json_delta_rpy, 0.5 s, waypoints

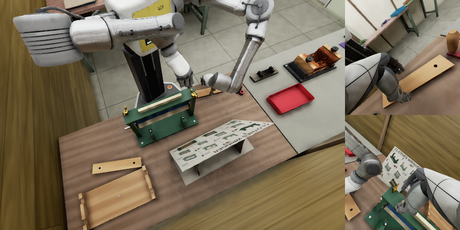R 455 -102 1112, 2 7 -100, 100 -8 2, 27, tips 14 21 134, 16 80 135, 7 47 80, -11 44 71. L 454 109 864, 0 1 -100, 89 -45 0, 66, tips 12 -10 134, 25 -93 136, 7 -92 136, -11 -93 131. Base. Camera 775 -413 1687, -36 26 -90, 65 75 -5

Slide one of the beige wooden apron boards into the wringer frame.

{"right": {"position": {"x": -1.6, "y": -7.7, "z": -0.4}, "rotation": {"roll": 10.6, "pitch": 0.0, "yaw": -19.7}, "thumb": {"thumb_x": 0.2, "thumb_y": 0.5, "thumb_z": 0.0}, "index": {"index_x": 0.4, "index_y": -0.6, "index_z": -0.3}, "middle": {"middle_x": 0.0, "middle_y": 0.0, "middle_z": -0.5}, "ring": {"ring_x": 0.0, "ring_y": 0.0, "ring_z": -0.7}}, "left": {"position": {"x": -0.1, "y": -0.5, "z": -27.1}, "grip": 0.56, "thumb": {"thumb_x": 1.0, "thumb_y": -4.0, "thumb_z": 0.0}, "index": {"index_x": 0.0, "index_y": 4.0, "index_z": 0.0}, "middle": {"middle_x": 0.0, "middle_y": 5.0, "middle_z": 0.0}, "ring": {"ring_x": 0.0, "ring_y": 5.0, "ring_z": 0.0}}, "base": {"forward": -0.1, "left": 0.3, "turn_left": 0.0}}
